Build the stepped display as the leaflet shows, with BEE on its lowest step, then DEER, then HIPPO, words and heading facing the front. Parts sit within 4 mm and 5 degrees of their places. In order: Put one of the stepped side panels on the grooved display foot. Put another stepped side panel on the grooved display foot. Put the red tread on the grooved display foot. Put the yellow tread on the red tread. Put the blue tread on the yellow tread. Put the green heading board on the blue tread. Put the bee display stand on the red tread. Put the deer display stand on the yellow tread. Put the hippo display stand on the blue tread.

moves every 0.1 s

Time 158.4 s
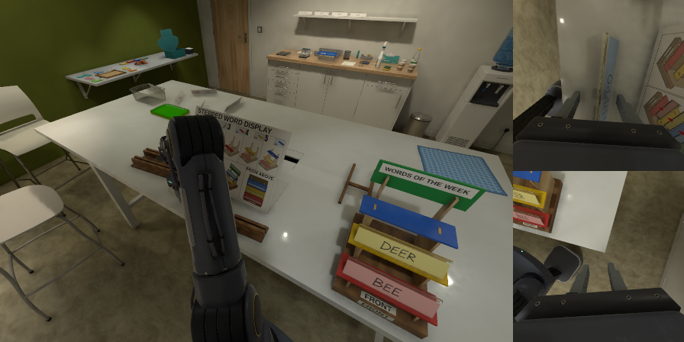C540 R657568231506595530598500481034e584539187 L438648394500600500552500586068e474550337 E551540

L500508499
hold
hold
hold
L499501499500500500497
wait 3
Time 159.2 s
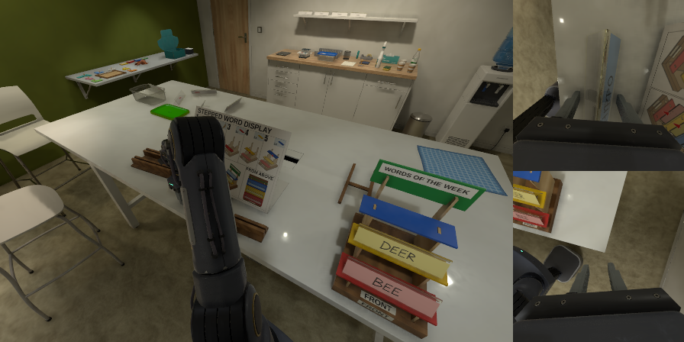C540 R657568231506595530598500481034e584539187 L438650394500600500552500586065e474551338 E551540

hold
L499501499500500500497
hold
L499501499500500500497
hold
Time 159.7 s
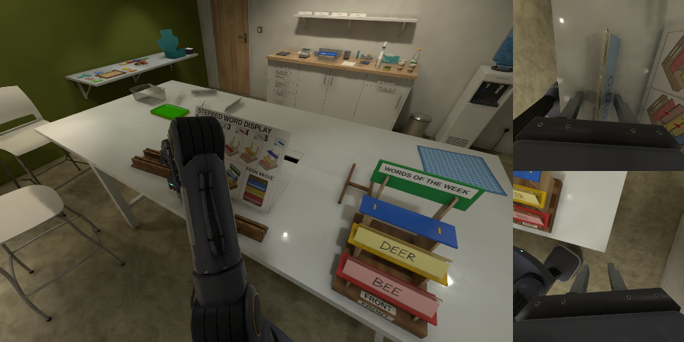C540 R657568231506595530598500481034e584539187 L438650394500600500552500586059e474551338 E551540

L499501499500500500497
hold
L499501499500500500497
hold
L499501499500500500497
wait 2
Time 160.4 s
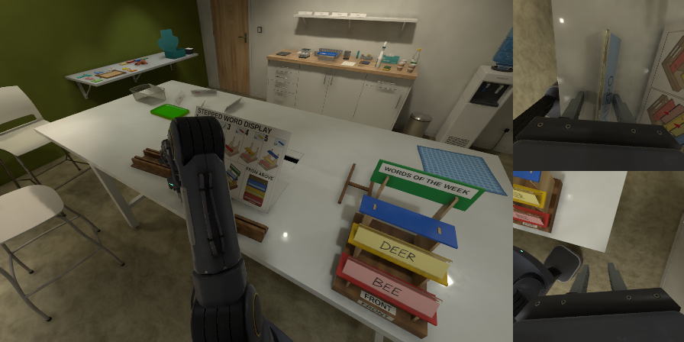C540 R657568231506595530598500481034e584539187 L438650394500600500552500586054e474551338 E551540

L500488499
L501476498500501500500
L508468493500505500500
L517469486500511501500
L529474478500518501500
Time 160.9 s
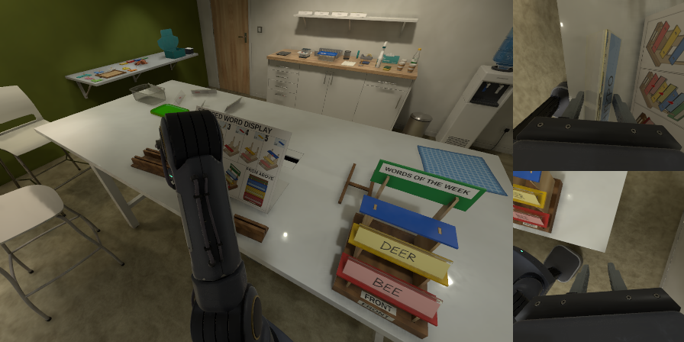C540 R657568231506595530598500481034e584539187 L442639391499600500558500581054e475544330 E551540

L539480472499524501500
L544483469499527501500
L545485469499527501500
L545485469499527500500
L545484470499528500500
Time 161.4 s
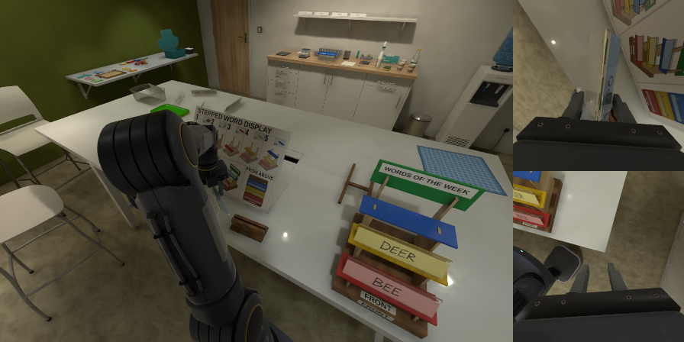C540 R657568231506595530598500481034e584539187 L467629374497600500592503539054e470535307 E551540

L545484473499527501500
L546485475499527501500
L546485476499527501500
L546484478500527501500
L547484480500527501500
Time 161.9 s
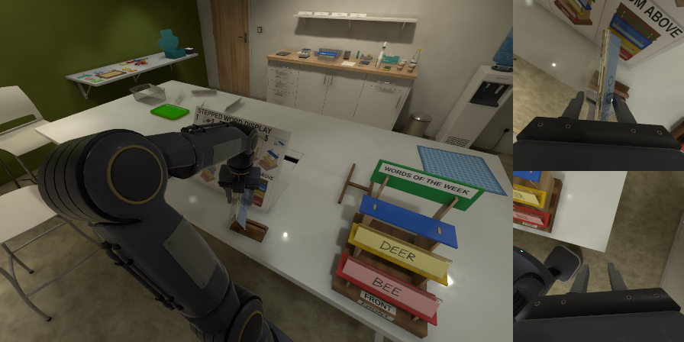C540 R657568231506595530598500481034e584539188 L493621362494600502599506489054e463535295 E551540

L548485480500527500500
L547485482500527500500
L547485483500527501500
L549485484500527501500
L548485484500527500500
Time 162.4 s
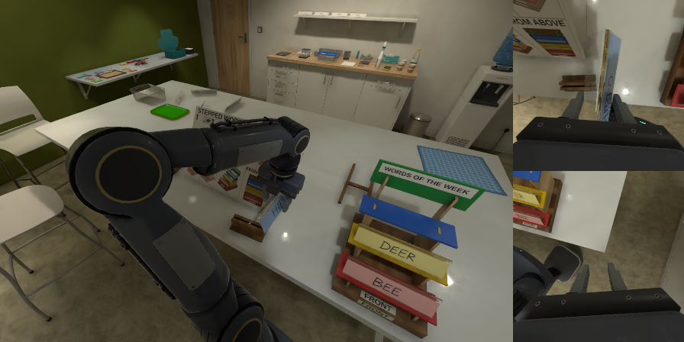C540 R657568231506595530598500481034e584539188 L519613352494600505581508442054e463535300 E551540

L548485485500527500500
L548485485500527501500
L549485485500528501500
L548486486501527500500
L548487487501527500500
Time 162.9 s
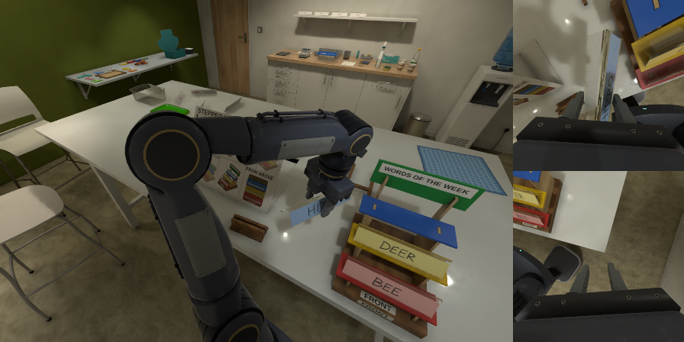C540 R656568231506595530598500481034e584539188 L546605345496600509541510409054e474535310 E551540

L549486487501527500500
L549487487501527500500
L550487487501527500500
L551487488501528500500
L550488489501527499500
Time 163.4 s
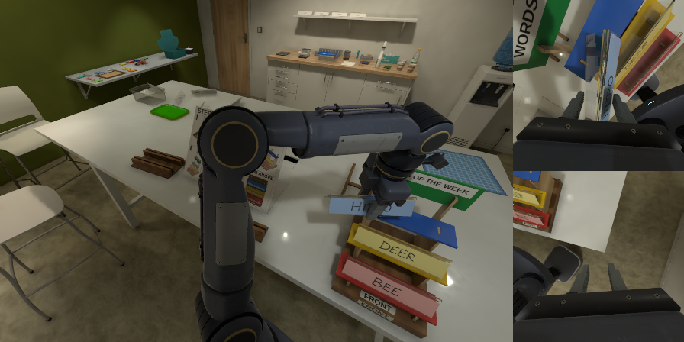C540 R656568231506595530598500481034e584539187 L573598338500599511491511401054e494537318 E551540

L546489489501526499500
L543490490501524499500
L538492491501521499500
L531495494501517499500
L522501497500512500500e522510506
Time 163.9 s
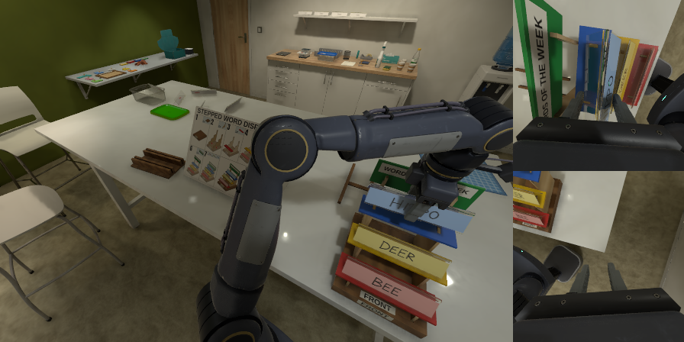C540 R656569231506595530598500481034e583539187 L595594334506599511453513412054e512542321 E551540

L515507500500507500500
L509512504500504499500
L505515505
L502515506
L501515506
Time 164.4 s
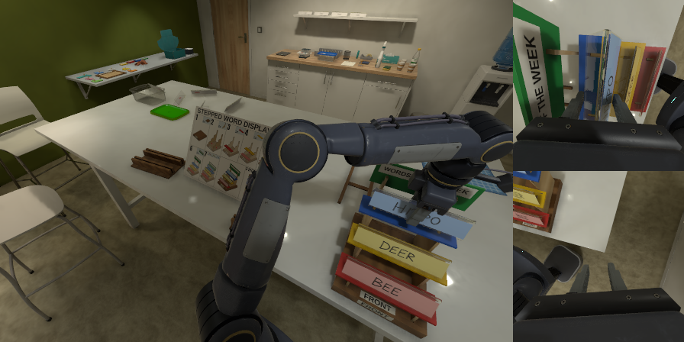C540 R656569231506595530598500481034e583539187 L599601335506599511449513415054e517545324 E551540

L501514505
L501512504
L500507502
hold
hold
hold
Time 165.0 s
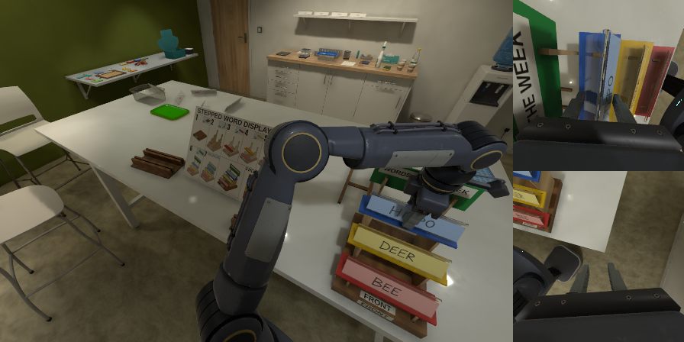C540 R656569231506595530598500481034e583539187 L600606337507599511449513415054e518546325 E551540

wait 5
L498499501
hold
hold
hold
L499500501
L499501503501500500500
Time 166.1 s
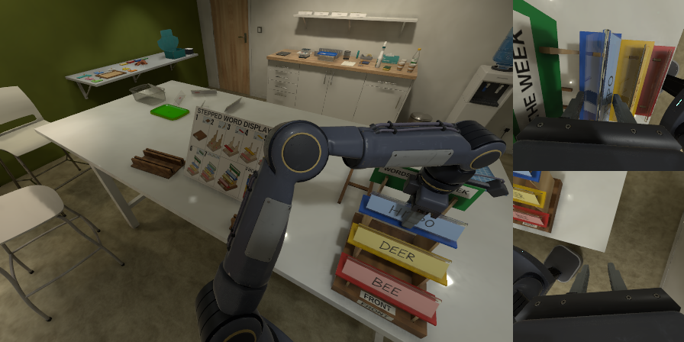C540 R656569231506595530598500481034e583539187 L600606338507599511449513415054e518546325 E551540

L499502504
L500503503
L500504503
L500504502
L499503501
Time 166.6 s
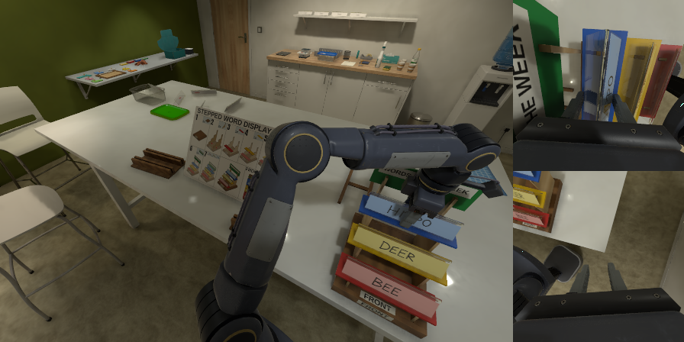C540 R656569231506595530598500481034e583539187 L601609339506599512449513415054e518547326 E551540

L499503500
L499503500
hold
L498499500
hold
hold
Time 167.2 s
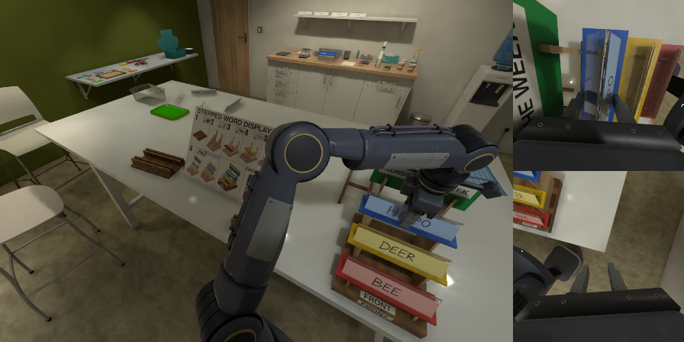C540 R656569231506595530598500481034e583539187 L601609340506599512449513415054e518547326 E551540

hold
hold
hold
L499499500500500500504
hold
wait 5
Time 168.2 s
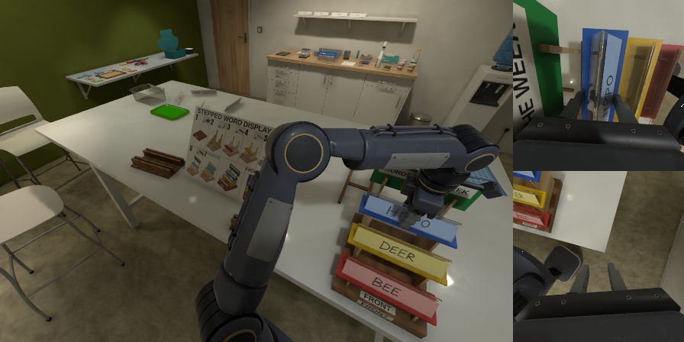C540 R656569231506595530598500481034e583539187 L601609340506599512449513415058e519547326 E551540

L498488498
L497476497
L496468496
L495465495500499499500
L494463490499498497500
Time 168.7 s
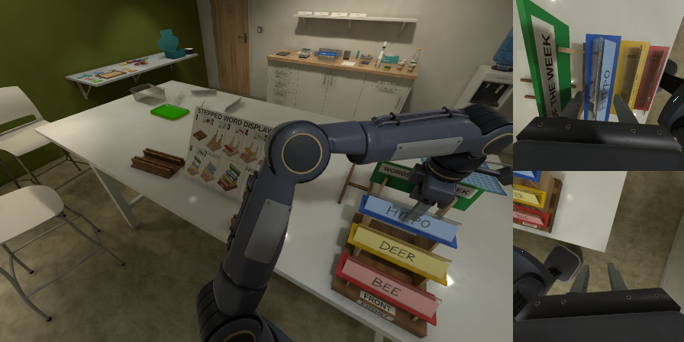C540 R656569231506595530598500481034e583539187 L600597338507599512449514415058e518545324 E551540

L491463484499497494500
L487464476499495489500
L484466470498493485500
L485470472498493485500
L487475476499494487500
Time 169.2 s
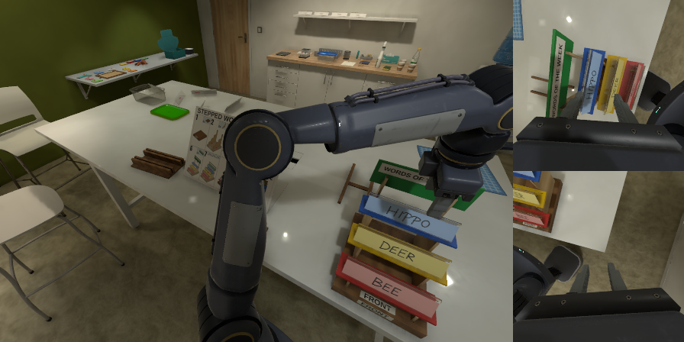C540 R656568231506595530598500481034e584539188 L594578325526596511462521410058e502538318 E551540

L491482482499496491500
L494487488499497494500
L496493494
hold
hold
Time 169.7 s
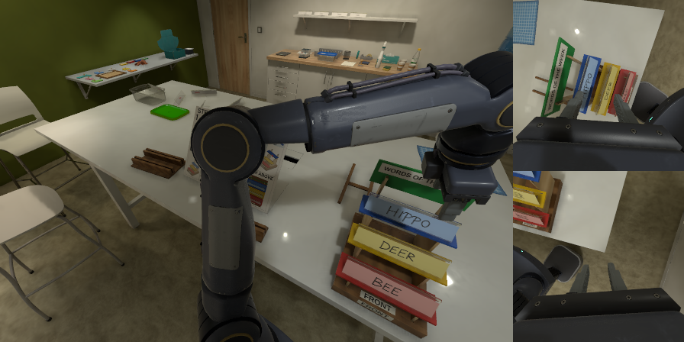C540 R656569231506595530598500481034e584539188 L591572320535593512468523408058e494536315 E551540

hold
hold
hold
hold
hold
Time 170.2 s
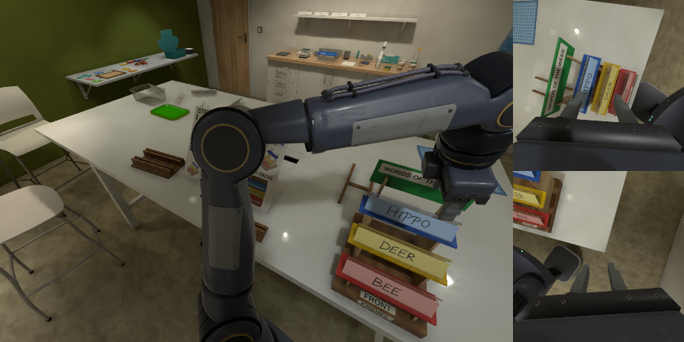C540 R656569231506595530598500481034e584539188 L591573320535593511468523408058e494536315 E551540

hold
hold
hold
hold
hold
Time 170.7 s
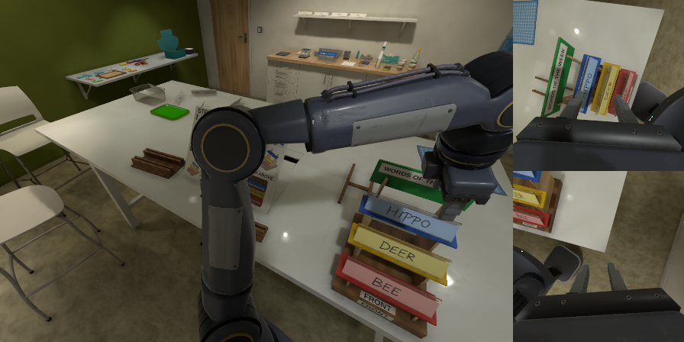C540 R656569231506595530598500481034e584539188 L591573320535593511468523408058e494536315 E551540

done
